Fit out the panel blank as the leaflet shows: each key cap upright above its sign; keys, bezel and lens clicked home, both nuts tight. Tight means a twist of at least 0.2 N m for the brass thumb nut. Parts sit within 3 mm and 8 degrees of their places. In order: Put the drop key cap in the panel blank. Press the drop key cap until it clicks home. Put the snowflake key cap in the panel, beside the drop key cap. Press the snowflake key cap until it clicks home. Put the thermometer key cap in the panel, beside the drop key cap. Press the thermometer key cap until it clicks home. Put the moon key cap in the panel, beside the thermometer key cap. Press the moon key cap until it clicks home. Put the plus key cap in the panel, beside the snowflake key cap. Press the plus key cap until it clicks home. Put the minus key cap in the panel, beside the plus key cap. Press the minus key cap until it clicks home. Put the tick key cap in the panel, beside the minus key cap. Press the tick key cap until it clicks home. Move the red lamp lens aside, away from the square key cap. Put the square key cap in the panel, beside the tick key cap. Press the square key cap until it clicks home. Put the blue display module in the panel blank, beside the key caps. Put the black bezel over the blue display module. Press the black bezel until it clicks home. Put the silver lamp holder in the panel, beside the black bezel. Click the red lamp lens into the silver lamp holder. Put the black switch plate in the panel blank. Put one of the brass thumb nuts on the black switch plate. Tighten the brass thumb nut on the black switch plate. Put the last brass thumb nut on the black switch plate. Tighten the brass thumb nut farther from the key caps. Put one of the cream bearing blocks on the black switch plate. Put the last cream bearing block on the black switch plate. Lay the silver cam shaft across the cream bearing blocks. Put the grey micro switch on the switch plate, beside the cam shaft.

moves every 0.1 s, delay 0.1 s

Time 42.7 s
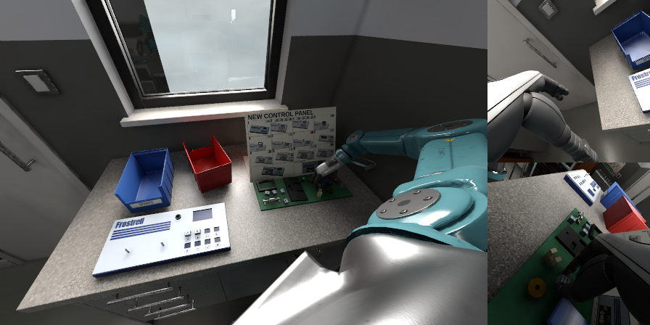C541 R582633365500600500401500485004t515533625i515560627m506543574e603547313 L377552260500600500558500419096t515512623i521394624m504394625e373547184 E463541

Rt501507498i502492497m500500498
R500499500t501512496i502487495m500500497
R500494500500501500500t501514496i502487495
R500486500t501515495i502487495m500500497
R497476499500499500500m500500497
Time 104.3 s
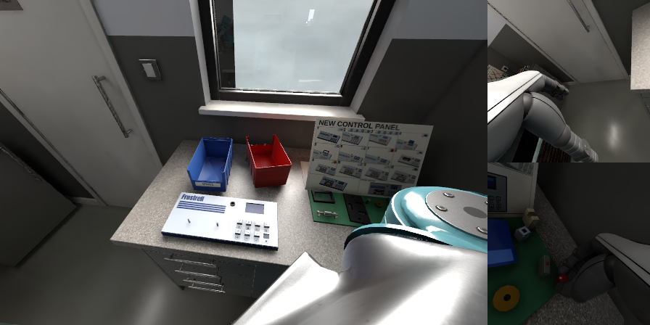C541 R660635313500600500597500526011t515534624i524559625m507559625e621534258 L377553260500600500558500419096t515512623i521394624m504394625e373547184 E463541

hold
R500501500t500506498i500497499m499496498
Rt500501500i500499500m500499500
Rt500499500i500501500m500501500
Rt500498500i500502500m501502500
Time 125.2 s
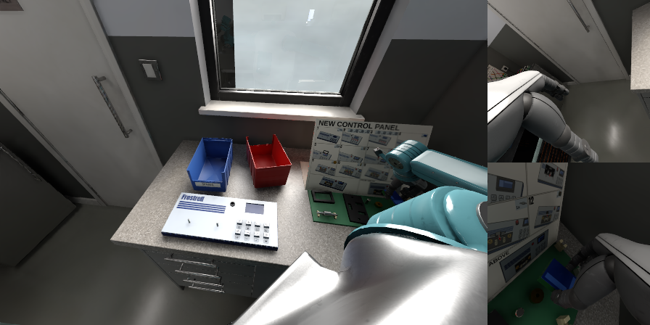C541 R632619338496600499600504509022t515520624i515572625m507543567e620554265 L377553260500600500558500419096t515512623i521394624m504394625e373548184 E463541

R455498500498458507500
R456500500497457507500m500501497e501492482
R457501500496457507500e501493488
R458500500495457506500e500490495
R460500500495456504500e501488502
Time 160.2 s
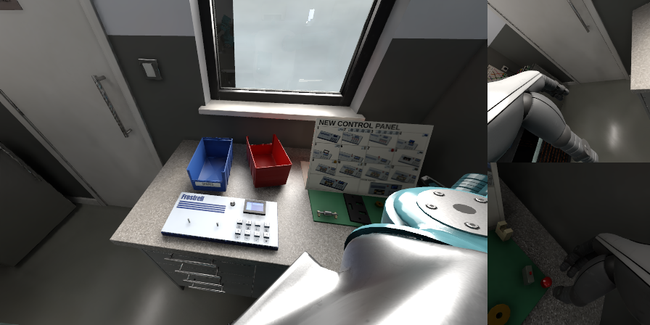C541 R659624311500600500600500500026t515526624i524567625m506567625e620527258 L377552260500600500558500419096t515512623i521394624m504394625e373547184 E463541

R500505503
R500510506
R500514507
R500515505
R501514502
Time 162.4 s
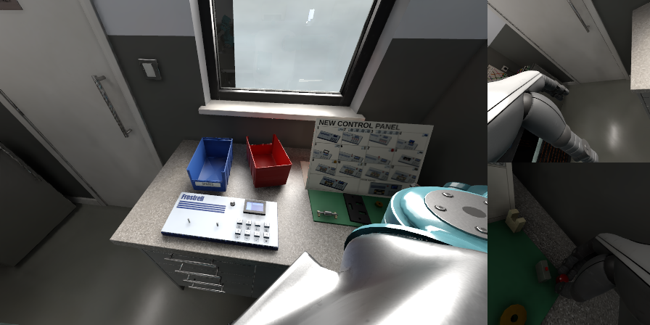C541 R660633313500600500600500500011t515534624i524559625m507561625e621533263 L377552260500600500558500419096t515512623i521394624m504394625e373547184 E463541

R494475501
R486469502
R468472504m499494498
R451480507t501514496
R440489510
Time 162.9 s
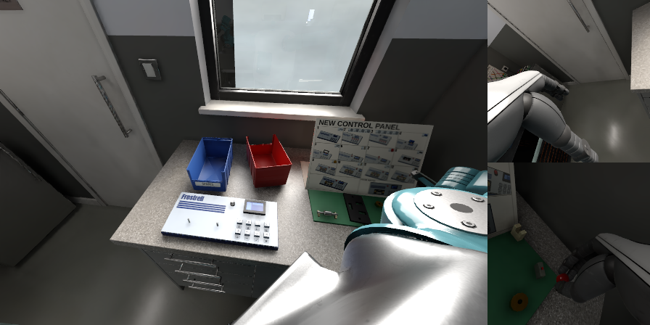C541 R647620315500600500600500500010t515535624i524559625m506560625e620525259 L377552260500600500558500419096t515512623i521394624m504394625e373547184 E463541

R436496510
R434500510e502510521
R434501510e502515527
R434500510
R435501510500499500500
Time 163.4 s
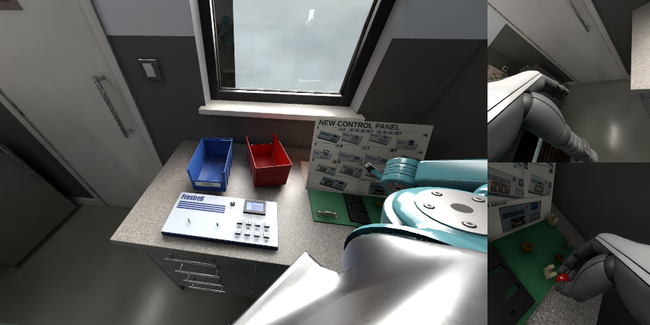C541 R613619321500600500600500500010t515535624i524559625m506561625e620529271 L377552260500600500558500419096t515512623i521394624m504394625e373547184 E463541

R435501510500495500500
R435501509499490501500
R435500509499486501500
R435500510500483500500t501511496i498493498m500495498
R435500510500481500500t501510497
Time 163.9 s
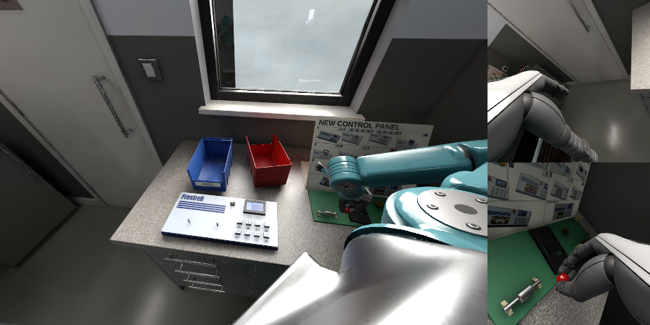C541 R578619327501600500598499519010t515535624i524559625m506561625e613539299 L377552260500600500558500419096t515512623i521394624m504394625e373547184 E463541

R436500509500480501500t501509497i499494498m500496498
R436500509500479501500
R436501509500478500500e453516546
R436501510500478500500e449513541
R436500510500478501500e449509534
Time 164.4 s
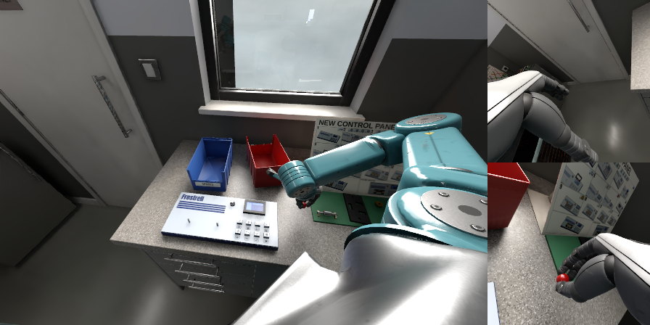C541 R547619332501600500585499552010t515535624i524559625m506561625e595547321 L377552260500600500558500419096t515512623i521394624m504394625e373547184 E463541

R436500509499478501500
R436500508500478500500t501511497
R436500509500479500500t501512496i498493498m500495498
R436500509500481501500t502514496m500494498
R439501509500483501500t502514495i498492497e452500509
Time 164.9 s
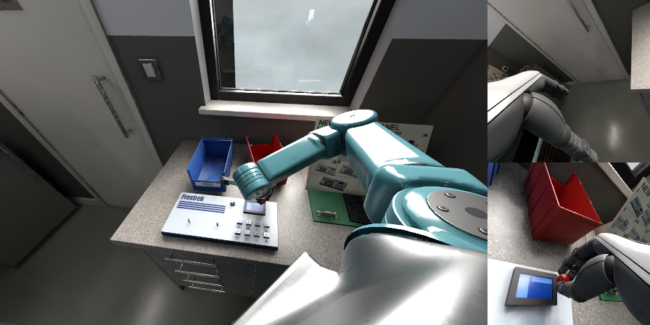C541 R510619338501600500556500583010t515535624i524559625m506561625e562553337 L377553260500600500558500419096t515512623i521394624m504394625e373547184 E463541

R444503508500485501500e457498506
R455508506500489501500
R468511504500493501500
R484508503
hold
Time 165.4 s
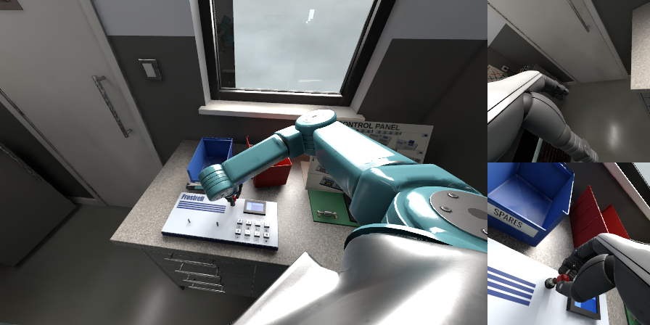C541 R490622341501600500541500591010t515535624i524559625m506561625e546553339 L377553260500600500558500419096t515512623i521394624m504394625e373547184 E463541

hold
R501501500
R500501500500499500500
hold
hold
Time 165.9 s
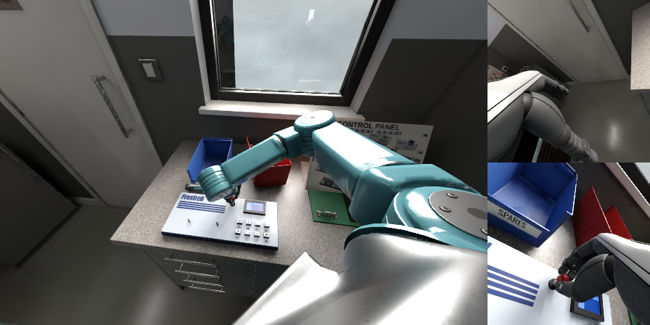C541 R489623341500600500540500592010t515535624i524559625m506561625e545554339 L377552260500600500558500419096t515512623i521394624m504394625e373547184 E463541

R500501500499500500500
R499502500497500499500
R498504500497500498500
R499505499498500499500
R500506499
R500506500
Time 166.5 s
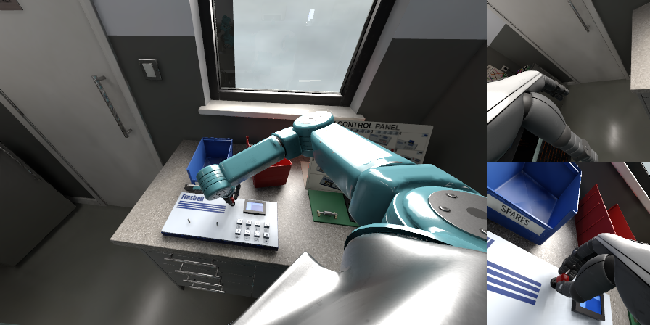C541 R489625341502600496540503592010t515535624i524559625m506561625e545555339 L377553260500600500558500419096t515512623i521394624m504394625e373547184 E463541

R500500500
R501499500
hold
hold
hold
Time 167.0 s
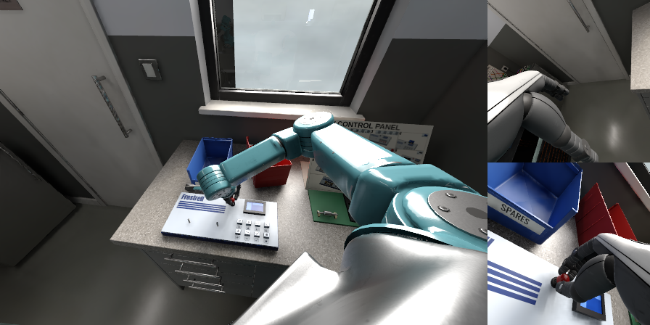C541 R489625341502600496540503591010t515535624i524559625m506560625e545555339 L377553260500600500558500419096t515512623i521394624m504394625e373547184 E463541

hold
Rt501512496i499493498
R500502500t501509497i499495498m500496498
R500504500
R500506500t501510497i498494498
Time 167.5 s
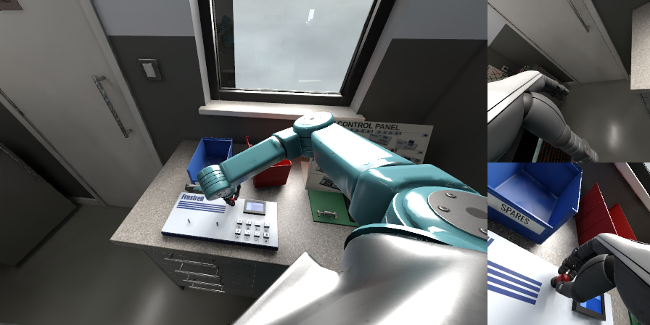C541 R489625341502600496540503591010t515534624i524559625m506560624e545555339 L377552260500600500558500419096t515512623i521394624m504394625e373547184 E463541

R500500500t501513496i498494498m500495498
Rt501514496i498493498
hold
hold
hold
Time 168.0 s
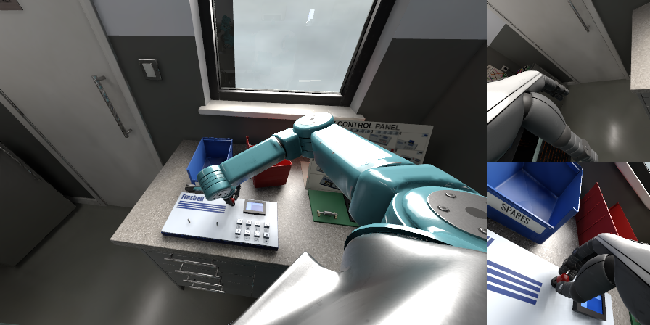C541 R489625341502600496540503591010t515535624i523559625m506560624e545555339 L377552260500600500558500419096t515512623i521394624m504394625e373547184 E463541

hold
Rt501512496i499493498
R501499500500500501500t501510497i499494498m500496498
R501497500500500503500
R500498500m500496499
R500502500
R500506500
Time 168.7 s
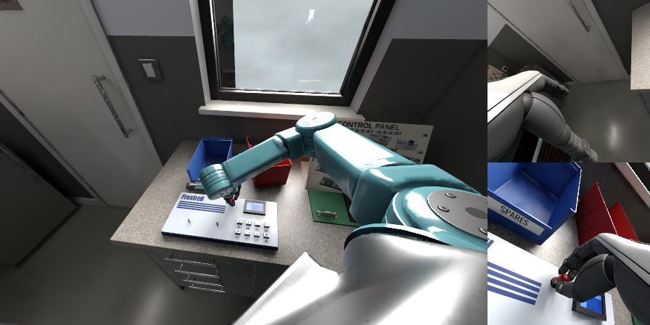C541 R489624341499600496540504591010t515534624i524559625m506560624e546555339 L377552260500600500558500419096t515512623i521394624m504394625e373547184 E463541

R500506500
R500504500
hold
hold
R500501500
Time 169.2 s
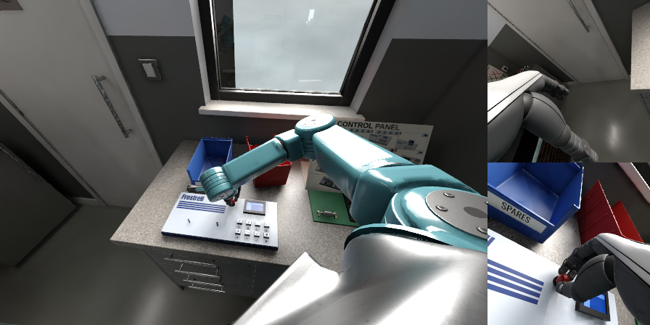C541 R489626341499600496540504591010t515534624i524559625m506561625e546556338 L377552260500600500558500419096t515512623i521394624m504394625e373547184 E463541

Rt502515495i499492498m500493497
R500503500t502520493i498489497m500491496
R500506500t502520492i498489496
R500508500t503522491i497488495m500490495
R500509499500500500500t504524490i497487495m500489495
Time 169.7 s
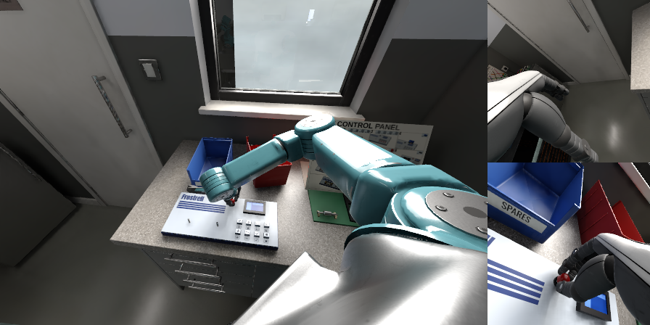C541 R489627342499600496540504591009t514535624i524559626m506560624e546556338 L377552260500600500558500419096t515512623i521394624m504394625e373547184 E463541

R501508499t504527488i497485494m500488495
Rt504528488
R501507499499500500500i497484494
hold
hold
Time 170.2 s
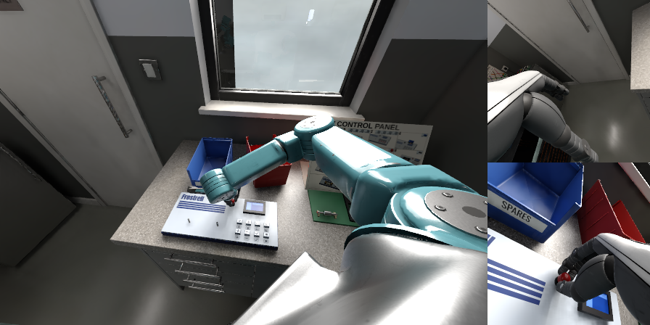C541 R489628342498600497540503591008t514536624i524558625m506559623e546557338 L377553260500600500558500419096t515512623i521394624m504394625e373547184 E463541

R500505500t502515495i498492497m500494498
R500503500t501500500i500501500m500499500
R500502499t500499500m500501500
R501501499t500499500i500502500m500501500
R500500499t500499500i500502500m500502500
